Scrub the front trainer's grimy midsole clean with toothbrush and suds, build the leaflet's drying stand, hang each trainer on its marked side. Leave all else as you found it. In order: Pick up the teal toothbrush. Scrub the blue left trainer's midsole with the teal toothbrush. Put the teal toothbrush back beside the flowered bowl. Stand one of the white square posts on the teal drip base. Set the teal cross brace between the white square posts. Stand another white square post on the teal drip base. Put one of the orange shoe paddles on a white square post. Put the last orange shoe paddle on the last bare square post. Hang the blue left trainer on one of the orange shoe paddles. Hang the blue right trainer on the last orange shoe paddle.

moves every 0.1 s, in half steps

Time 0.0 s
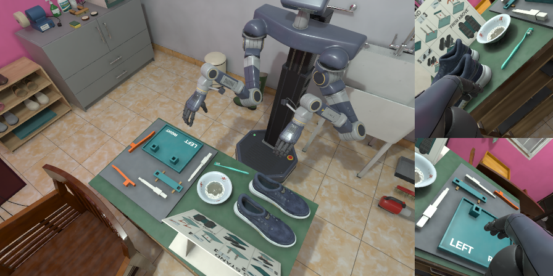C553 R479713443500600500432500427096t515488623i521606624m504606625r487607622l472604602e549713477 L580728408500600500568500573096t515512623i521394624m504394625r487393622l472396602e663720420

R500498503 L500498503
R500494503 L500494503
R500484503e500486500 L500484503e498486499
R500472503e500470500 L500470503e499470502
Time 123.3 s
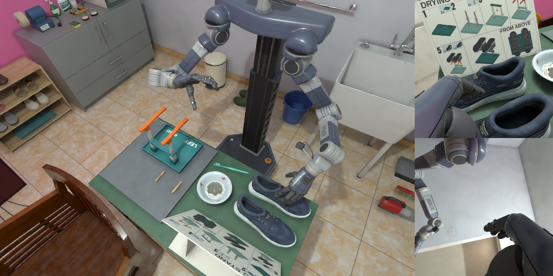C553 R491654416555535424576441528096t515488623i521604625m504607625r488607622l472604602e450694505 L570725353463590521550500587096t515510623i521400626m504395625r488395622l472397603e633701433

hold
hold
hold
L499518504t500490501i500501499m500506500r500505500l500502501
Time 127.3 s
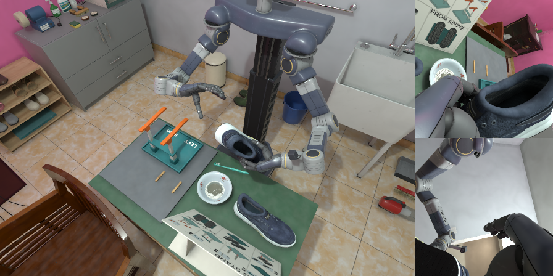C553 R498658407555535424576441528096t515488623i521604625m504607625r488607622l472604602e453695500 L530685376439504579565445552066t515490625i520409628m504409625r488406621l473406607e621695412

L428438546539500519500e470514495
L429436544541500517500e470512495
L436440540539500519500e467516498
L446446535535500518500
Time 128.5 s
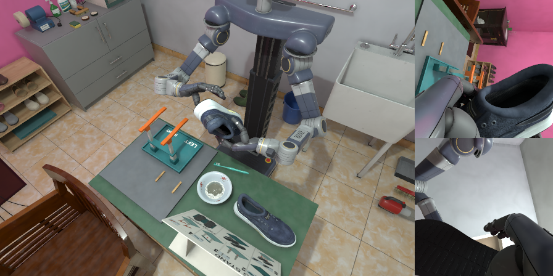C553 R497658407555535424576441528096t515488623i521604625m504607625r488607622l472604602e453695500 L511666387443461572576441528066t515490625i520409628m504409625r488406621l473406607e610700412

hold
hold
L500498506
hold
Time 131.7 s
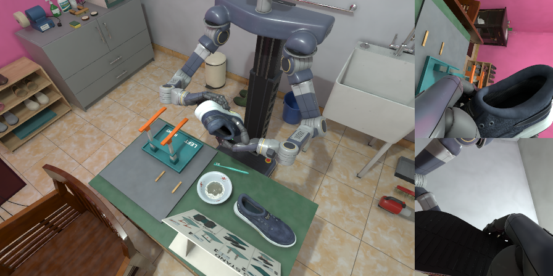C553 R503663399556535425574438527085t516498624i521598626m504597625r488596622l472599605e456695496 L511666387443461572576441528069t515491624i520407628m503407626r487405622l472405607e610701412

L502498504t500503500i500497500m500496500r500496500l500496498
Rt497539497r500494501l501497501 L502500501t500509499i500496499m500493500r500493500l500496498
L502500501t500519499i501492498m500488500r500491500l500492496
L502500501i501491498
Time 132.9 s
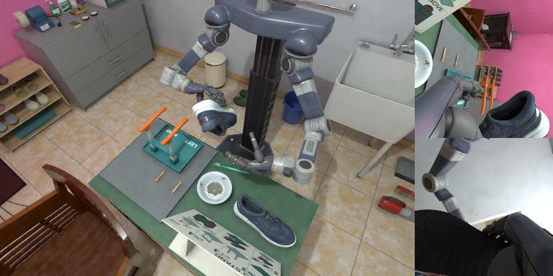C553 R498668414537560429585447498085t517497624i521598627m504595625r488595622l472596606e449694508 L524675370442470576574442534096t515512623i521395624m504394625r487394621l472396603e612696408

R481522598540524522500e458466578 L547530435449504482500
R479524596540524522500 L548536427446504479500
R481524595541524523500i500484502l500501500 L546540426446504479500
R482522593543526524500 L543546426445502481500
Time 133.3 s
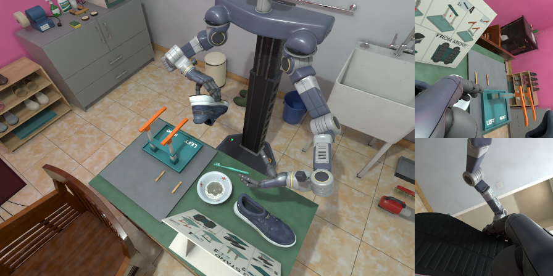C553 R493674436512584447589467468085t513497624i521598627m504596625r488596622l473599605e441686525 L535685354443511581567450554096t515512623i521395624m504394625r487394621l472396602e612682399

R480524589543526524500e466434548 L542550428445502481500
R478524579543526524500t498540497r500494501l499498501e468426536 L539554431446502479500
R473526567538524520500e478438528 L535558435446502479500
R465530552529518515500 L530564441443504480500
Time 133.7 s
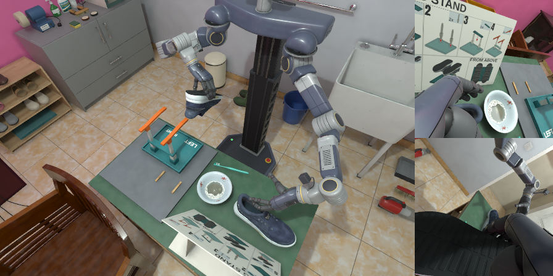C553 R487681453489596475584495445085t513497624i521598627m504596625r488596622l472599605e435672534 L543700338449551569562466571096t515512623i521395624m504394625r487394621l472396602e611674394

R459528531518510510500t499540497r500495500l499498501 L525570447443504480500e506498502
R465518504507504504500 L521572455443502480500
R475510489 L518572468445502481500
R491504492 L510570482449502482500
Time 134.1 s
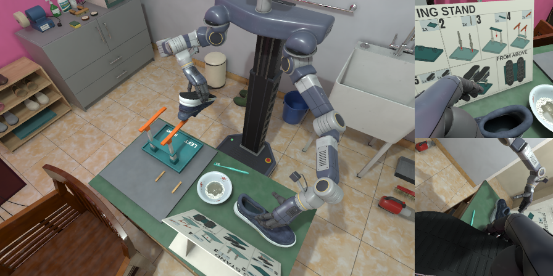C553 R480685454486597480582500442085t513497624i521598627m504596625r488596622l472599605e436672537 L548717327460581543561489578096t515512623i521395624m504394625r487394621l472396602e613677396

Rt500540498r500494501 L505558491459502486500
L501540498471502491500
L499522504481500494500
L499508504
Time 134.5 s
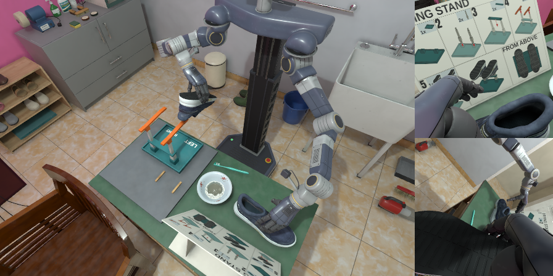C553 R480685454486597480582500443085t514497624i521598626m504596625r488596622l472598605e436672537 L548725326466591526561500579096t515512623i521395624m504394625r487394621l472396602e617684401

hold
hold
hold
hold
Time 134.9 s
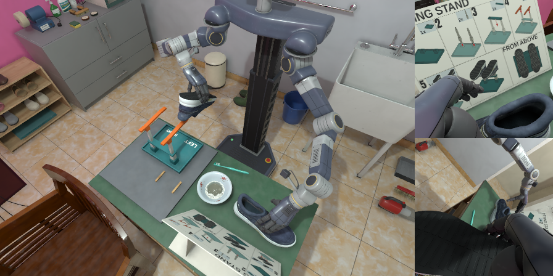C553 R480685454486597480582500443085t514497624i521598626m504596625r488596622l472598605e436672537 L548726325466591526561500579096t515512623i521395624m504394625r487394621l472396602e617684402

R500496503
R502494501 L503496503
hold
hold
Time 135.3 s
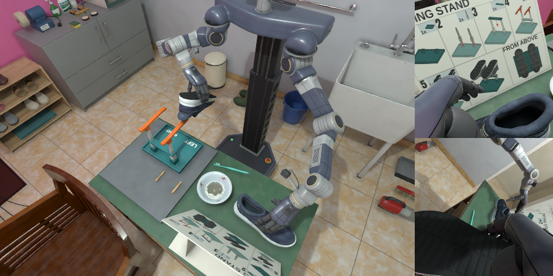C553 R480685453486597480582500443085t514497624i521598626m504596625r488596622l472598605e435671537 L549725325466590526561500579096t515512623i521395624m504394625r487394621l472396602e617684402

hold
R491502486
R481508470497502500500t500540497m500487500r500495500
R473512458
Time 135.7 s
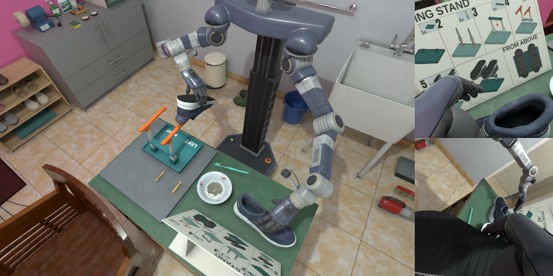C553 R477686449486597480581500442085t515497624i521598626m504596625r488596622l472598606e435672535 L549725326466590526561500579096t515512623i521395624m504394625r487394621l472396602e617684402

R468512451497502500500e497498473
R467510450497502500500e495494472
R466506451
R465500448
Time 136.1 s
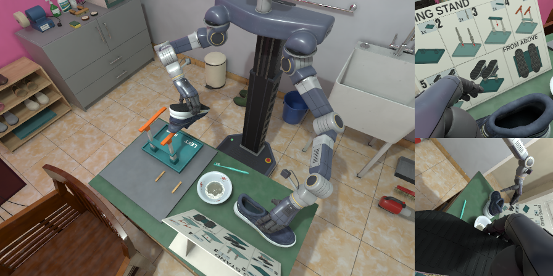C553 R469689437486597479581499441085t515498624i521598626m504597625r487596622l472598606e435672528 L549725325466590526561500579096t515512623i521395624m504394625r487394621l472396602e617684402

R465494448501500498500
R466492451504500495500
R466490454507500495500e496474454
R470488458508502494500
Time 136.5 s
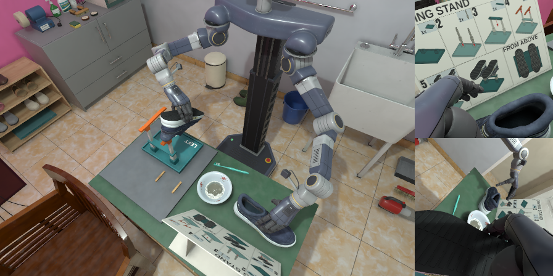C553 R462688426489598483581499441085t515498624i521598626m503597625r487596622l472598606e434668518 L549725325466590526561500579096t515512623i521395624m504394625r487394621l472396602e617684402

R474488463511502494500
R480492472512500492500t498539497r501494501
R484496478512500492500
R488500484512500492500
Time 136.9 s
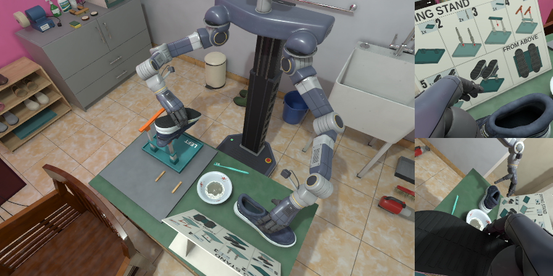C553 R457687419496600493581499441085t515498624i521598626m503597625r488596622l472598606e434663508 L549725325466590526561500579096t515512623i521395624m504394625r487394621l472396602e617684402

R489502488514500491500
R491504489514500491500
R489506488514500491500
R491510489514500491500
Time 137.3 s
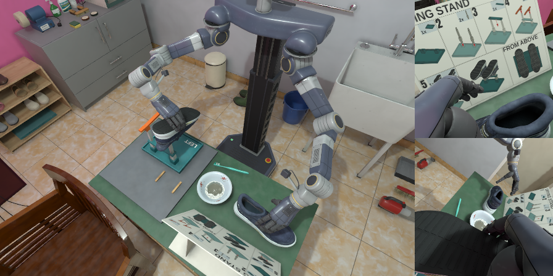C553 R455689416504600504581499441085t515498624i521598626m503597625r488596622l472598606e436661501 L549725325466590526561500579096t515512623i521395624m504394625r487394621l472396602e617684402

R492514491514500491500
R492518491514500491500
R494520492514500491500t497539497m501487499r500495500
R494520495512500492500e514492469
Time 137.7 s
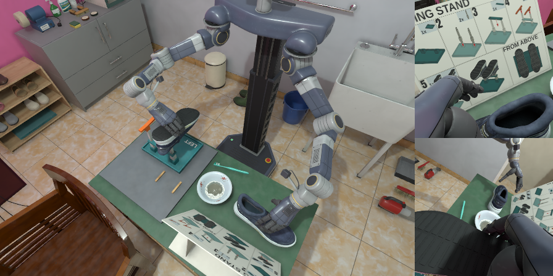C553 R454693414511598515581499441085t515498624i521598626m504597625r488596622l472598606e439661494 L549725325466590526561500579096t515512623i521395624m504394625r487394621l472396602e617684402

R495522496511500494500e512490474
R497522497508500494500e513498477
R497520500507500495500
R499512502
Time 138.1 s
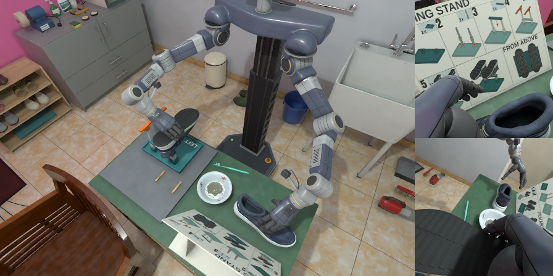C553 R453698413516597521581500441085t515498624i521598626m504597625r488596622l472598606e441660489 L549725325466590526561500579096t515512623i521395624m504394625r487394621l472396602e617684402

hold
hold
hold
L500518503t500497501i500504501m500505500r500505500l500503502e496500499
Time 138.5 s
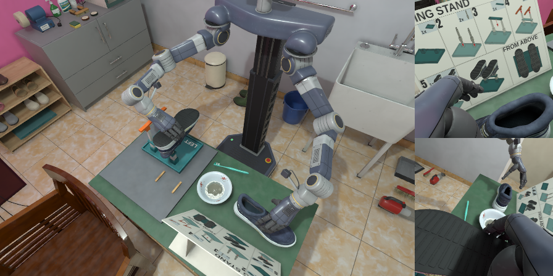C553 R453698413515597521581500441085t515498624i521598626m504597625r488596622l472598606e441660489 L549726325466590526561500579096t515512623i521395624m504394625r487394621l472396602e617684402

L500538503t500496501i500505501m500506500e492508501
L499550504t500496501i500506501m500506501r500505500l500503502e486516504
L499552504t500494500i500505500m500506500r500505500l500503502e483518504
L499546502t500495500i500505500m500506500r500505500l500504502e483514501
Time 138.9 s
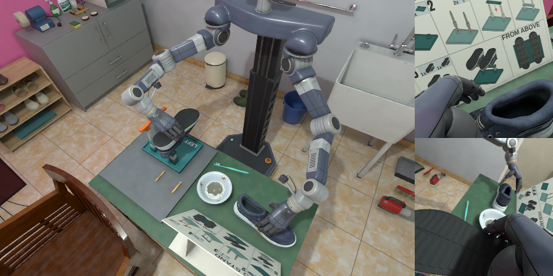C553 R453698413515597521581500441085t515498624i521598626m504596625r488596622l472598606e441660489 L549737326466590526561500579088t515505624i521403626m504403625r487401621l472401605e615687403

R499502504 L499540502t500495500i500504500r500505500l500504502e483512501
L500532503t500495500i500505500m500505500r500505500e486508501
L500524503t500495500i500504500m500505500r500505500l500503501
L500514503t500495500i500504500m500505500r500505500l500504502
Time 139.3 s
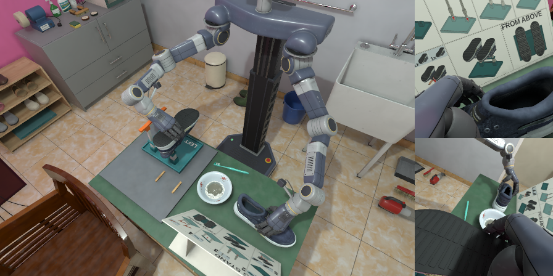C553 R453698413515597521581500441085t515498624i521598626m504597625r488596622l472598606e441660489 L549744326466590526561500579076t515499624i521408625m504408625r488407621l472405607e613689403

Lt500495500i500504500m500505500r500501500l500503501
Lt500495500i500504500m499500500l500506502
Lt500495500i500504500m500499500l500509502
Lt500499500i501500500m500501500r500501500l500506501
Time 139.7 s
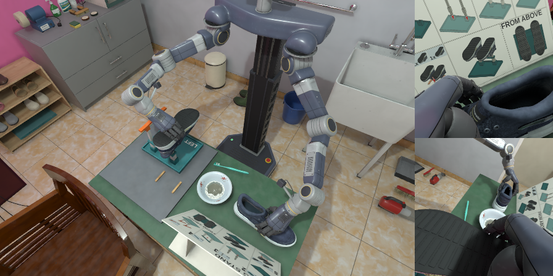C553 R453698413515597521581500441085t515498624i521598626m504597625r488596622l472598606e441660489 L549744325466590526561500579071t516496624i521412625m504409625r488407621l472411609e612689403

Rt497539497m501487500r501494501l501499500 Lt500486500i500507500m500505500r500502500l500502501
Lt501471498i500514500m500509500r500504500l500502501
Lt502461494i499519499m500510499r500506500l500504501
Lm500510499l500503501
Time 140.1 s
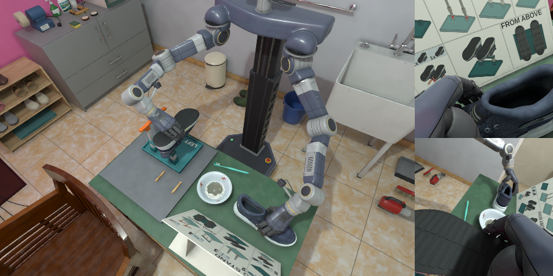C553 R453698413515597521581500441085t515497624i521598626m504596625r488596622l473598606e441660489 L549744326466591526561500579067t517494625i521413626m504411625r487409621l472411609e612689403

Li499519498m500512498r500506500l500504501
L500498503t500463493
Ll501503501
Rt498520501i500492502m500493500r500498500 L500488503m500511499
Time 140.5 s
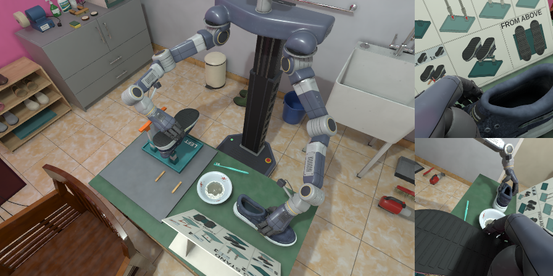C553 R453698413515597521581500441085t515497624i521598626m504596625r488596622l473598606e441660489 L549744326466591526561500579066t517493625i520413625m504411625r487409621l472411609e612690403

R500500503t499500500i500499500m500499500r500500501 L500470503
Rt500499500i500501500m500502500r500502500l500501499 L499452502506500502500t499463493l500501500
R499498504t499498500i500502499m500503500r500503500l500503498 L496442505519498506500
Rt499499501i500504499m500505500r500505500l500504498 L489434512533498511500
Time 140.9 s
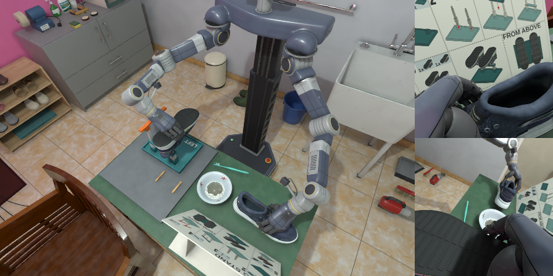C553 R453698413515597521581500441091t515493624i521599626m504598625r488598623l473597606e441660489 L548734326464587534560494579066t517493625i520413625m503411625r487409621l472412610e613686401

R496498505t500495500i500505499m500508500r500507500l500506497 L479426524546498514500
R497496503t500494499i500507498m500507500r500507499l499508496 L468424536551496515500
Rt500496499 L459428549551496515500e480472477
R500488503r500503499l499504498 L454432558548498515500e486484488
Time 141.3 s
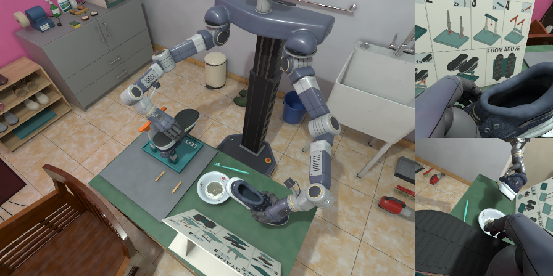C553 R453697413515597521581500441096t515487623i521605624m504606625r488606622l473604602e441660488 L540718335454563562560471574066t517493625i520413625m503412625r487409621l472412610e609679396

R497474500 L450436563545498513500e488496495
R495460496t500501500 L446442567542498513500t498463493i501520499m501511499r501506500l500499500e490508502
R494450495496500499500 L445446569542498513500e491516508
R496446499484498497500 L445448569539498513500e493518508
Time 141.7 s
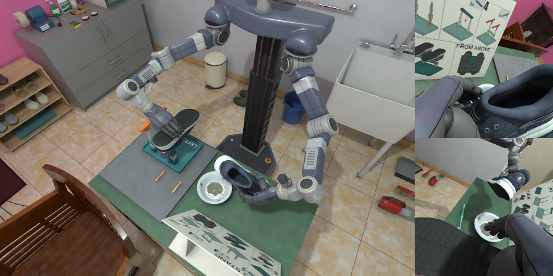C553 R452688411516597518581498441096t515488623i521606624m504606625r488607622l472605602e442655486 L529705350448536577563455563066t515493625i521413626m504411625r487409621l472410609e608681396

R498450509464496492500 L445450572538498512500
R504450522451496489500 L444452573536496510500
R509446535447496488500 L441452576536498510500
R517444541444494488500 L441452576535498512500
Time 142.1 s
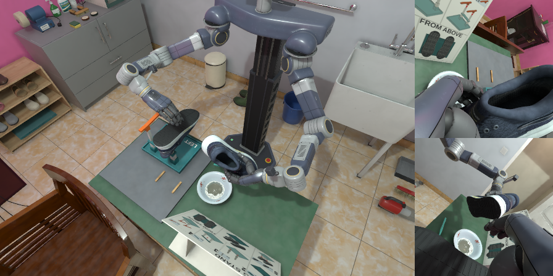C553 R453676414523596483582472450096t515488623i521606624m504606625r488607622l472605602e436662500 L516693366445510583566444550066t515493625i521413626m504411625r488409621l473410609e608687400

R524446545444494488500 L442454575533498511500e488526516
R530450548444494488500 L442454572536498510500e490524515
R533452547445494487500 L445454572536498510500
R535456544445494487500e526574547 L444454573535498512500
